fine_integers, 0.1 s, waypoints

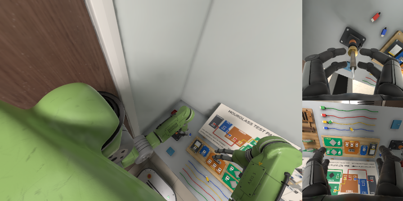R 416 -190 235, 0 0 -100, 0 100 0, 126, tips 18 -74 147, 18 74 147, -18 74 147, -18 -74 147. L 459 116 86, 0 0 -100, 41 -91 0, 28, tips 19 22 130, 18 -22 131, -18 -20 130, -18 20 130. Base. Camera 90 51 841, 48 43 -77, 66 -75 0
41640,-18984,23451,-1,-31398,14,12610,1842,-7386,14666,1842,7369,14672,-1842,7368,14672,-1842,-7368,14672,45891,11633,8642,30689,6608,-3,2846,1897,2239,13042,1842,-2207,13065,-1842,-2029,13036,-1842,2023,13009,0,0,0

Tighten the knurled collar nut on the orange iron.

41696,-18919,23438,-1,-31406,12,12610,1842,-7381,14669,1842,7362,14675,-1842,7362,14675,-1842,-7362,14674,46782,10716,8636,26363,17055,-17,2817,1896,2221,13043,1842,-2258,13024,-1842,-2169,13034,-1842,2135,13042,-23,-41,-1
